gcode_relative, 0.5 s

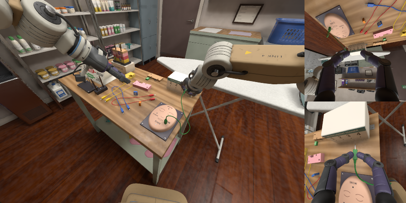R 598 -107 105, 66 3 -75, -43 -81 -41, 5, tips 0 -11 146, 0 10 146. L 452 172 248, 46 -46 -76, 71 70 1, 26, tips 0 21 146, 0 -22 147. Base. Camera 114 14 460, 72 10 -69, 14 -99 0

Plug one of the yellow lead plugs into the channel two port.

T1 G91 G1 X16.1 Y-5.7 Z-47.5 A0.9 B0.1 C-1.2 S0.0
T1 M100 (index) 0.0 -0.1 -0.1
T2 G91 G1 X14.7 Y45.6 Z39.2 A-4.0 B-3.6 C3.0 S25.9
